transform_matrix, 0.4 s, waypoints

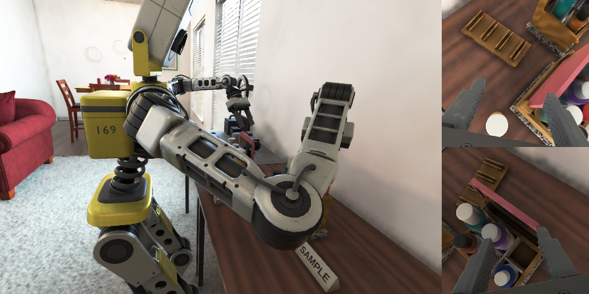R 502 -197 269, 40 45 -80, 74 -67 0, 49. L 435 198 266, 30 -49 -81, -85 -52 0, 68. Base. Camera 63 -666 473, 27 91 -33, 96 -27 5
right matrix: 0.535 0.744 0.399 0.502 0.595 -0.668 0.447 -0.197 0.599 -0.001 -0.800 0.269; gripper: 0.049
left matrix: 0.429 -0.851 0.303 0.435 -0.693 -0.525 -0.495 0.198 0.580 0.002 -0.814 0.266; gripper: 0.068
base: 0.000 0.000 0.000

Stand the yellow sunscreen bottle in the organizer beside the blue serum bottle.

right matrix: 0.605 0.620 0.500 0.529 0.478 -0.785 0.394 -0.297 0.637 0.001 -0.771 0.266; gripper: 0.060
left matrix: 0.487 -0.804 0.342 0.418 -0.657 -0.595 -0.463 0.239 0.575 0.001 -0.818 0.194
